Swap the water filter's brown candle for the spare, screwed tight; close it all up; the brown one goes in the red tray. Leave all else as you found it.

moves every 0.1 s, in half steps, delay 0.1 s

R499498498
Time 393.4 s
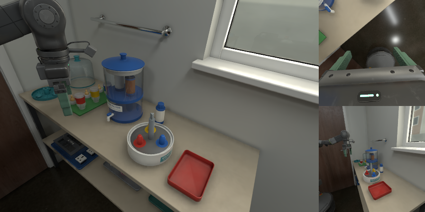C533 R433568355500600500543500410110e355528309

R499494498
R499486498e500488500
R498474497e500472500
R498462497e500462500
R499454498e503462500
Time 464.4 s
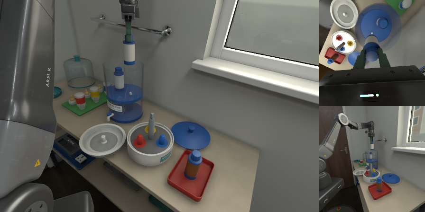C533 R467537433500600500483500599031e446483342

hold
R500524497
R502552499
R501574502
R500586500
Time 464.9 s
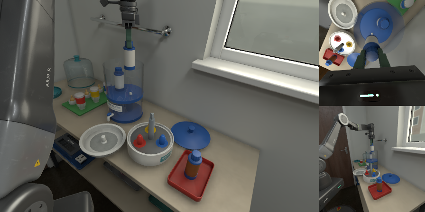C533 R467547433500600500483500599031e446483343

R500592497
R500590497
R500582497
R499568498
R499544498
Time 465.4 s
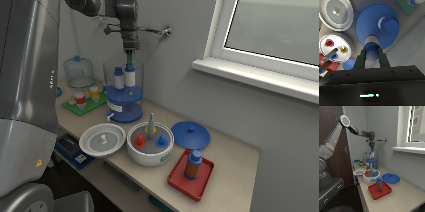C533 R467569433500600500483500599031e446485345

R499526496
R499516496
R500512497
R499506498
hold
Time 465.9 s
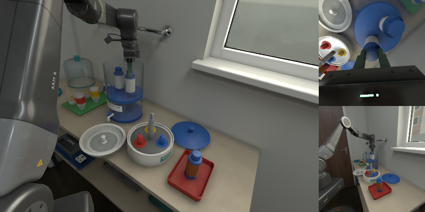C533 R467576433500600500483500599031e446487348

R500498500
hold
R500498500500506500500
R500498500500536500500
R499500498500572500500
R499500498500594500500
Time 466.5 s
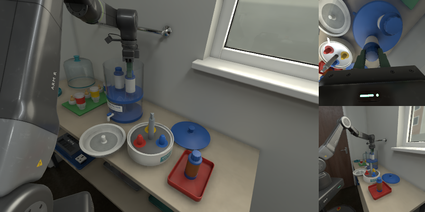C533 R467576433500600500510500599031e446487348

R499500498500602500500
R499500498500606500500
R499500498500608500500
R499500498502606499500
R499500498502606499500
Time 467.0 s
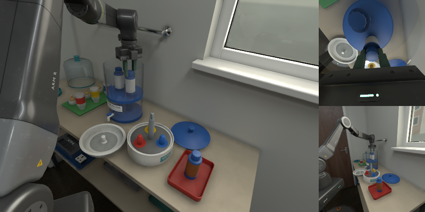C533 R467576433500600500588500547031e446487348

R499500498503606500500
R497500500503606500500
R497500500500606500500
R497500500500606500500
R497500500500606500500
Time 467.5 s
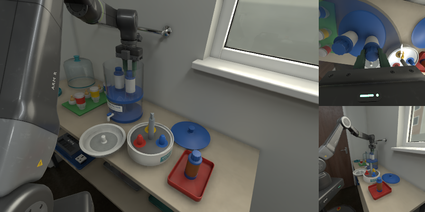C533 R467576433500600500587500451031e446487348

R497500500500606500500
R497500500501608502500
R498500501501608502500
R498500501503606500500
R498500501503604500500
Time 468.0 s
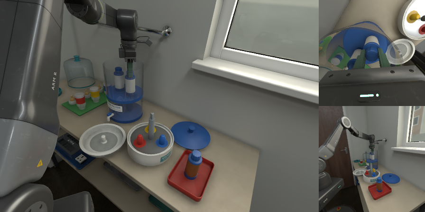C533 R467576433500600500505500400031e446487348

R498500501503592500500
R498500501503576500500
R498498501503546500500
hold
hold
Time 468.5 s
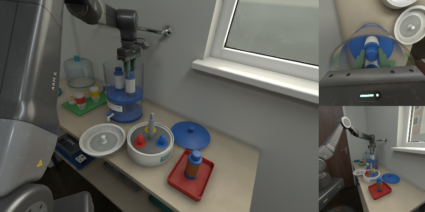C533 R467576433500600500451500413031e446487348

hold
R498500501502500499516
hold
hold
R498500501501498502500
hold
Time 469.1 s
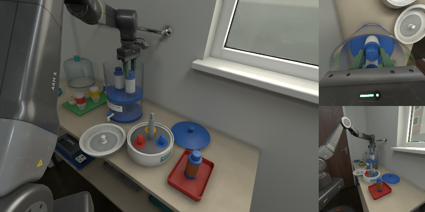C533 R467577433500600500451500413047e446487348

hold
R500496497502480499500
R500498497502444499500
R499498498500416500500
R500498497500402500500
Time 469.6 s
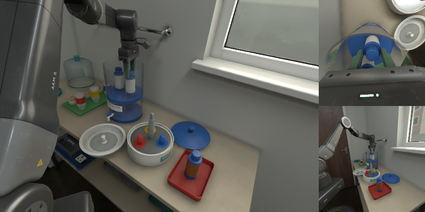C533 R467576433500600500486500401047e446487348

R500498497500396500500
R500498497500394500500
R499498498500392500500
R499500498500392500500
R499498498500394500500
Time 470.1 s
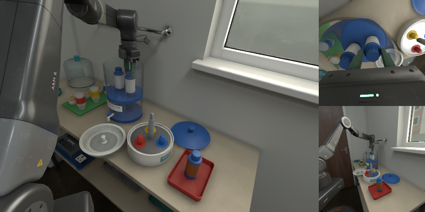C533 R467576433500600500576500435047e446487348

R500498497500394500500
R500498497500394500500
R500498497502394499500
R500498497502394499500
R499498498499394498500
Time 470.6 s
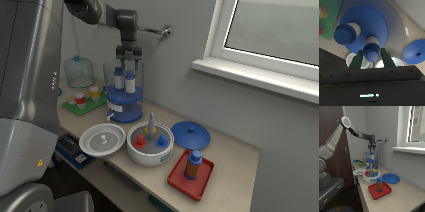C533 R467576433500600501596500528047e446487348

R499500498499394498500
R499500498500394500500
R500498497500394500500
R500498497500394500500
R500498497500402500500
